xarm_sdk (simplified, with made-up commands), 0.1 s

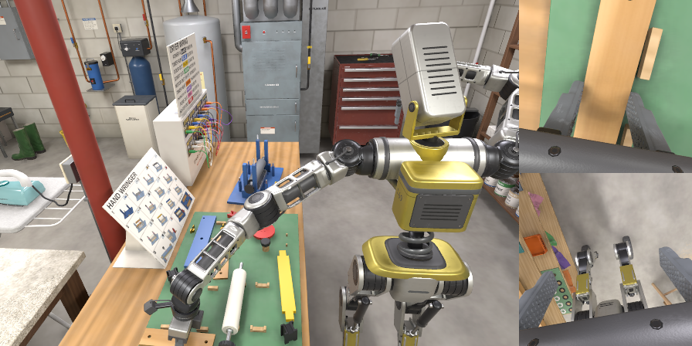R 395 -80 361, 0 0 -100, 0 -100 0, 110. L -331 667 25, 0 21 -98, 100 -2 0, 47. Base. Camera -823 382 833, 86 10 -50, 10 -99 -4
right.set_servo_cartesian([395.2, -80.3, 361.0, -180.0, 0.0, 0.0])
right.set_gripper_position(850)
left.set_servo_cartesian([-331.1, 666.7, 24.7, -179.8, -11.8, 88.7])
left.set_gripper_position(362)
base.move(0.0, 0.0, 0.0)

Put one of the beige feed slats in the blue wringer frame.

right.set_servo_cartesian([395.1, -80.1, 361.0, -180.0, 0.0, 0.0])
left.set_servo_cartesian([-331.1, 666.7, 32.7, -179.7, -11.9, 88.7])
left.set_gripper_position(279)
base.move(-0.1, 0.0, 0.0)
